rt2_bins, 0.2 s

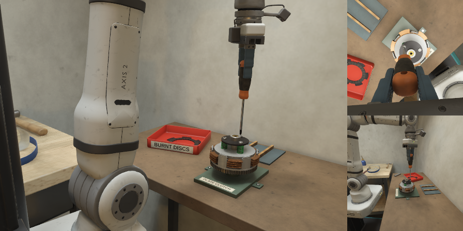R 476 36 292, 1 0 -100, -55 -83 0, 31. Camera -158 -445 384, 61 75 -26, 78 -63 2

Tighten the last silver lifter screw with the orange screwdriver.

0 129 127 129 128 128 212 255
